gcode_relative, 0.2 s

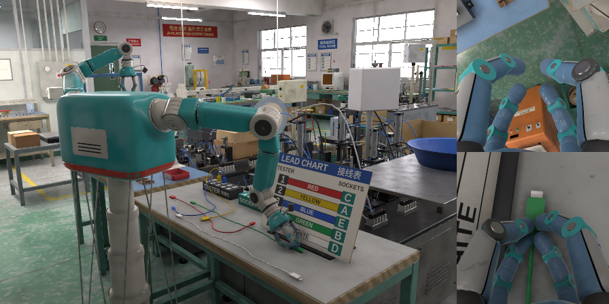R 155 -674 14, -17 -70 -70, -56 65 -52, 5, tips 0 -8 123, 13 0 124, 0 10 121, -10 0 121. L 426 359 510, 0 -1 -100, 1 -100 1, 24, tips 0 19 123, 19 0 123, 0 -19 123, -19 0 123. Base. Camera -1057 -1192 628, 82 53 -21, 54 -84 -2

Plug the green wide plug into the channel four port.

T1 G91 G1 X-0.1 Y-0.5 Z6.6 A0.0 B0.0 C0.0 S0.0
T2 G91 G1 X0.0 Y0.0 Z0.0 A0.0 B0.0 C0.0 S24.0
